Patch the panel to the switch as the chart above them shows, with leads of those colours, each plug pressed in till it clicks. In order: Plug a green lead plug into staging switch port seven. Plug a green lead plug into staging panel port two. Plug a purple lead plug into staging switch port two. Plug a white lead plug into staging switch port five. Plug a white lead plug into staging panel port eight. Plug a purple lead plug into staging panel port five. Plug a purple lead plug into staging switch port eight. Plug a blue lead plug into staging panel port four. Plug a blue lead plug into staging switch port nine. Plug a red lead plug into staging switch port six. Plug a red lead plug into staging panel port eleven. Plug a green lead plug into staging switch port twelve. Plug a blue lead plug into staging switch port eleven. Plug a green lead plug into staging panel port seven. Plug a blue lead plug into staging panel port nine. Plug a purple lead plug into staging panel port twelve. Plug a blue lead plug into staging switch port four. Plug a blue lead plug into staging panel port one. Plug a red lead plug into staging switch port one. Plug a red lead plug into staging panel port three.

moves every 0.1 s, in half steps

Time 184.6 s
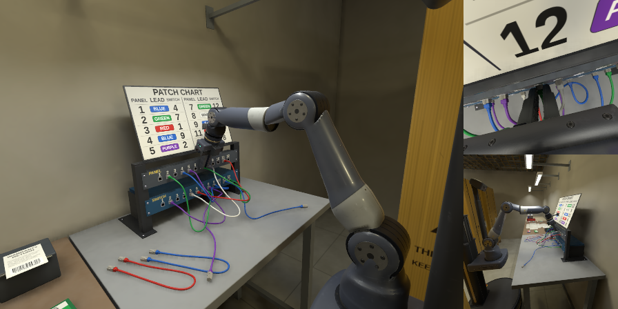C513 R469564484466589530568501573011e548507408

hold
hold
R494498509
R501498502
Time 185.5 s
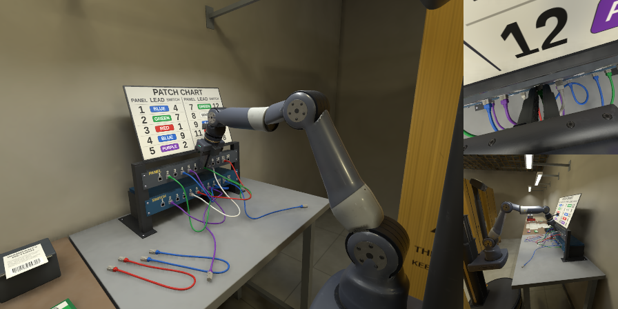C513 R469564484465588531568501573011e549506407

R501498502501500502509
hold
hold
R506488494
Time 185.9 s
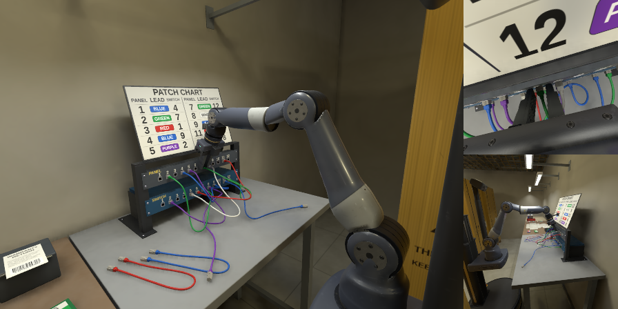C513 R469564484465588531568501573020e549506407

R512470490
R531458485500508500500
R554454484500522500500
R576466488500536500503
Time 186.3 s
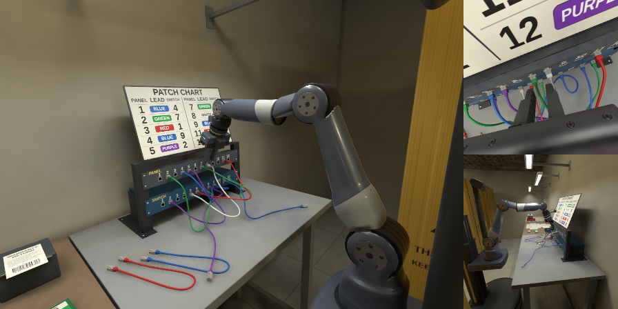C513 R477555481468588535576501565020e554502403

R589488497502550499500
R597504501502558499500
R599514502500560500500
R599522502500558500500
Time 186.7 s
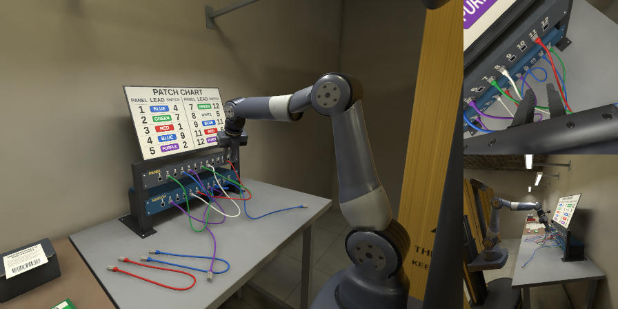C513 R498557481486588545596501528023e563498395

R601528501499560498500
R602534498499560498500
R599540497499560498500
R599546497500560500500
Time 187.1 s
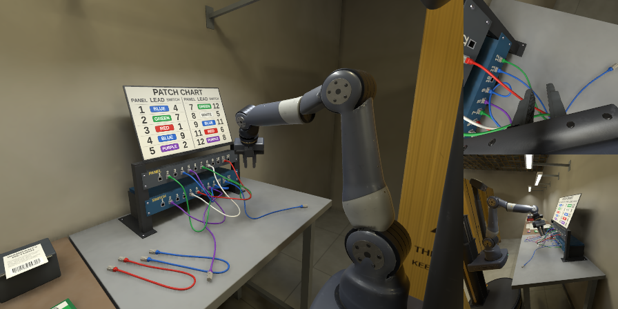C513 R520565481508588546598501483023e568496392

R596548497500560500500
R595548495499558498500
R595550495499558498500
R595550495500558500500
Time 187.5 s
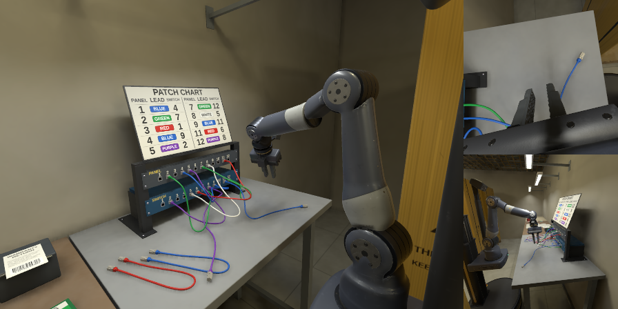C513 R541576480527588538581500442023e569496393

R597550494502558499500
R594548493500558500500
R594550491499558498500
R585550492499554498500
